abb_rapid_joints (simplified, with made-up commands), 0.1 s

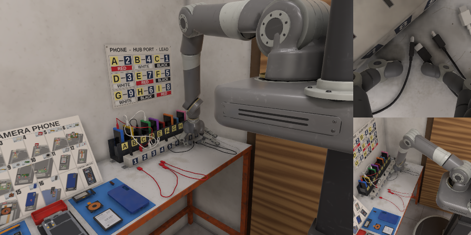R joints 16 73 -13 87 -115 0 -130, 629 -340 789, 25 -32 -91, -69 -72 6, 27, tips 0 -26 158, 30 124 157, 0 24 160, -30 125 157. Torso joints 925. Base. Camera -108 535 1267, 68 -68 -27, -72 -70 -4
MoveAbsJ [16.4,73.0,-13.5,87.0,-114.8,0.2,-130.1], v10, fine, tool0;
g_MoveTo 26.9;
Set_thumb [0.0,-26.2,158.0];
Set_index [30.3,124.4,157.3];
Set_middle [0.0,23.9,160.2];
Set_ring [-30.3,124.6,156.8];
Set_torso [925.3];
Set_base [0.0,0.0,0.0];

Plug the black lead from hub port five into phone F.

MoveAbsJ [16.6,73.5,-13.0,86.6,-115.0,0.6,-130.2], v30, fine, tool0;
g_MoveTo 27.0;
Set_thumb [0.0,-25.8,157.8];
Set_index [30.3,124.6,157.2];
Set_middle [0.0,23.7,160.2];
Set_ring [-30.3,124.3,156.3];
Set_base [-0.1,0.0,0.0];
